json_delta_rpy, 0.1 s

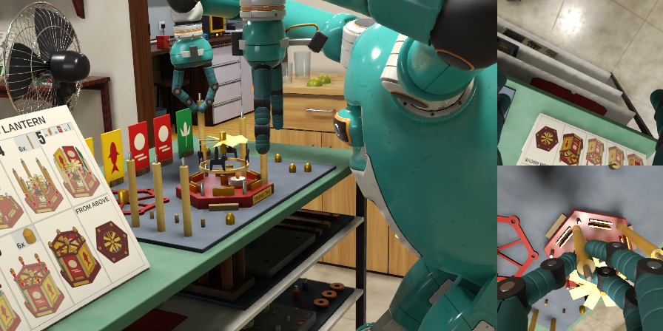R 456 -210 195, -8 -2 -100, -97 -22 8, 1, tips 0 -10 145, 12 12 147, -12 4 145. L 327 354 254, 0 1 -100, 11 99 1, 126, tips 0 75 145, 12 -74 147, -12 -74 147. Base. Camera 355 1257 445, 0 -97 -26, -100 1 -4

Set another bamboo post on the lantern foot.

{"right": {"position": {"x": -2.1, "y": -1.3, "z": -0.9}, "grip": 0.00, "middle": {"middle_x": 0.0, "middle_y": 0.8, "middle_z": 1.5}}}
